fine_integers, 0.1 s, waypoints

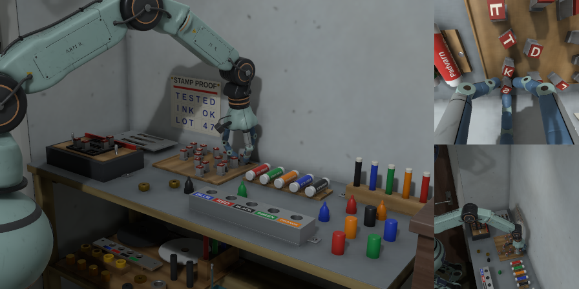R 641 -43 35, 15 3 -99, 40 91 9, 26, tips 0 -21 147, 18 10 146, -18 11 146. Base. Camera -409 -1071 517, 65 70 -29, 74 -68 1
64088,-4281,3453,6218,29333,888,2604,0,-2113,14688,1823,1039,14648,-1791,1087,14646,0,0,0

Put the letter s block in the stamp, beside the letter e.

64083,-4277,3398,6339,29298,875,1957,0,-1513,14687,1423,839,14648,-1391,787,14646,-36,4,1
